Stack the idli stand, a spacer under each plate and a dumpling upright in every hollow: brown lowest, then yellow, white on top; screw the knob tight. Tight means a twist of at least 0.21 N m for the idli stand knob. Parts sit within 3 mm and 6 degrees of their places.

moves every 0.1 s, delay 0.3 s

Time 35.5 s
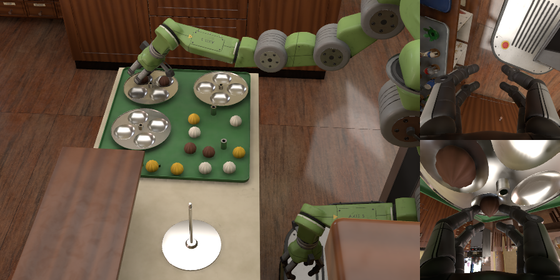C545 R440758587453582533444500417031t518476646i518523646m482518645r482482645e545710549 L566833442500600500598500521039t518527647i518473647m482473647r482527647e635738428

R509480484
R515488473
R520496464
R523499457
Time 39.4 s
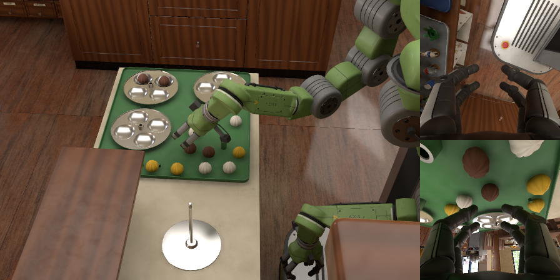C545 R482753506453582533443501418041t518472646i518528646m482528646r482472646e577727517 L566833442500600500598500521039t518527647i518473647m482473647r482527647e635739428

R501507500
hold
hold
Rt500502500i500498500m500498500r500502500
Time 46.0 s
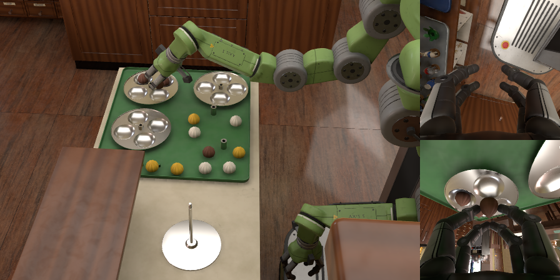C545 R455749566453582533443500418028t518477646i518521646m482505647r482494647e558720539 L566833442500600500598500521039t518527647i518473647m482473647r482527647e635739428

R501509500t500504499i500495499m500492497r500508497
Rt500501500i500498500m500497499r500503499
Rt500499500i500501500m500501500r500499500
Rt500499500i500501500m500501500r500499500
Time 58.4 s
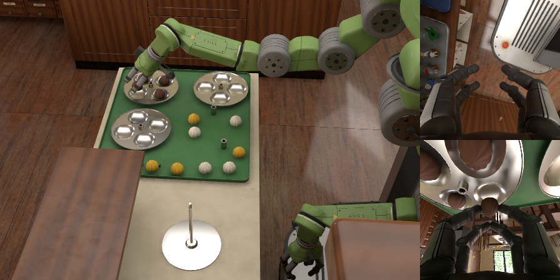C545 R437754569446582519467500406028t518478646i518522647m482506646r482494646e547711544 L566833442500600500598500521039t518527647i518473647m482473647r482527647e635738428

Rt500499500i500501500m500501500r500499500
R502499500t500499500i500501500r500499500
Rt500498500i500502500m500502500r500498500
Rt500498500i500503500m500503500r500497500
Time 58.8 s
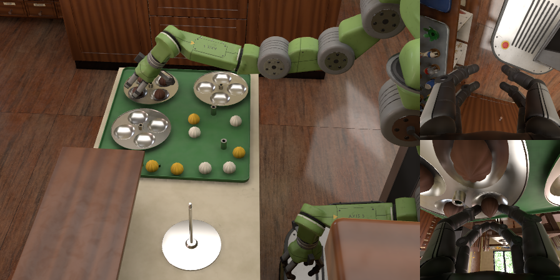C545 R437758569446582519467500406028t518478646i518522647m482506646r482494646e547712544 L566833442500600500598500521039t518527647i518473647m482473647r482527647e635738428

Rt500494500i500506500m500508500r500492500
Rt500495500i500504500m500514500r500486500
Rt500498501i500501500m500515501r500485501
Ri500498500
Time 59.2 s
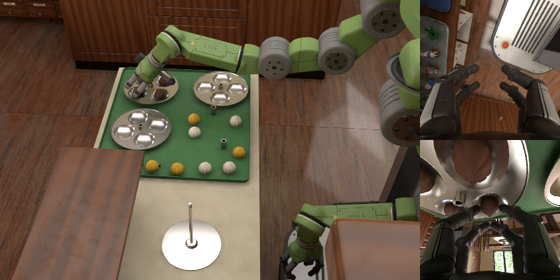C545 R437758569446582519467500406034t518475646i518525647m482509646r482491646e547712544 L566833442500600500598500521039t518527647i518473647m482473647r482527647e635738428

hold
Rt500499500i500498500
hold
hold
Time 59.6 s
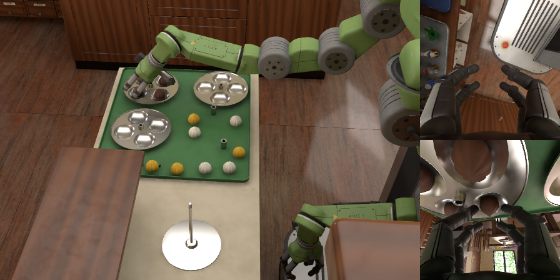C545 R437758569446582519467500406038t518473647i518527647m482524647r482476647e547712544 L566833442500600500598500521039t518527647i518473647m482473647r482527647e635738428

hold
R501490500t500495500i500503500m500504500r500496500
R501480500t500494500
R502473499t500498500r500497500
R506473496t500503500i500496500m500496500r500504500
R515480488t500505500i500495500
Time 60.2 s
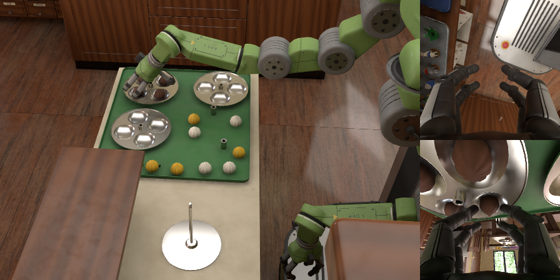C545 R437757569446582519467500406038t518472647i518526647m482525647r482474647e547712544 L566833442500600500598500521039t518527647i518473647m482473647r482527647e635738428

R524489479t500505500r500505500
R532496472500500501500t500505500
R537500468t500501500i500498499m500497499r500502499
R540502467t500504499i500493498m500492498r500507498
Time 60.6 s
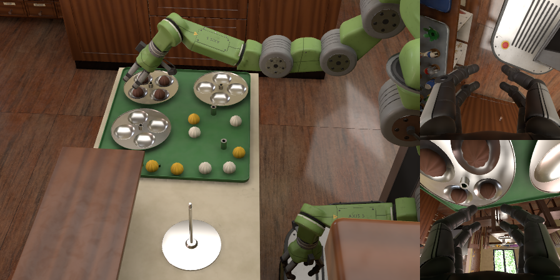C545 R441746565446582519467500406037t518472646i518524647m482525647r482475647e551714542 L566833442500600500598500521039t518527647i518473647m482473647r482527647e635738428

R541502466500500500500t500502500i500499500m500499500r500500499
R540503466t500503499i500497499m500497499r500503499
R540503466501500500500t500500501i500503501m500504501r500497501
R540503466
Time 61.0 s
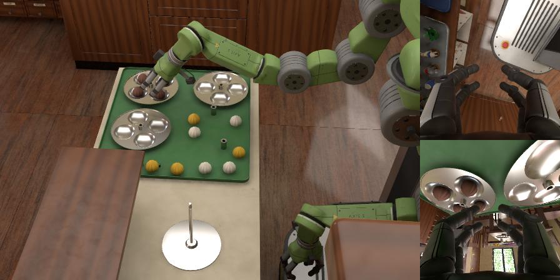C545 R455745553444581519467500406031t518475646i518522646m482521646r482478646e562721536 L567833442500600500598500521039t518527647i518473647m482473647r482527647e635738428

R540503466500500500500i500503501
R540502466
R540502466500500500500
R540502466500500501500
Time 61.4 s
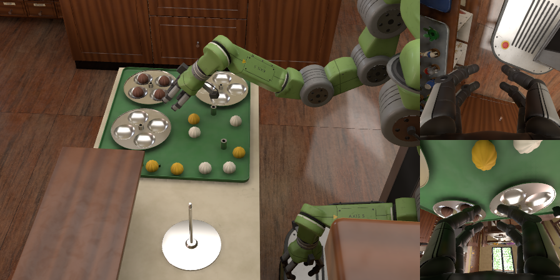C545 R475747536443580520467500406029t518477647i518522646m482522647r482478646e581730530 L566833442500600500598500521039t518527647i518473647m482473647r482527647e635738428

R540503466
R539503468
R534502471500500500500
R525502479
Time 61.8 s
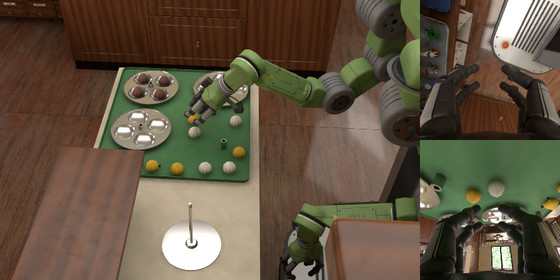C545 R492747520442579520467500405030t518477647i518523646m482523647r482478646e595734528 L566833442500600500598500521039t518527647i518473647m482473647r482527647e635738428

R515502488
R508501493
R505500496
R503500497
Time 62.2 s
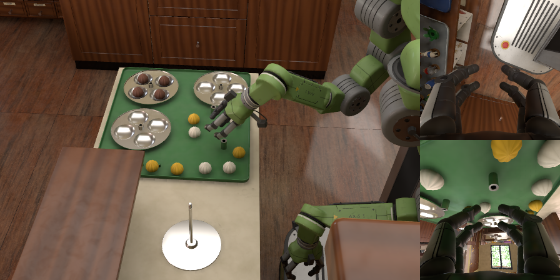C545 R504748510441579520467500405030t518477647i518523646m482523647r482478646e601734528 L567833442500600500598500521039t518527647i518473647m482473647r482527647e635738428

R502500499
hold
R501500500
hold
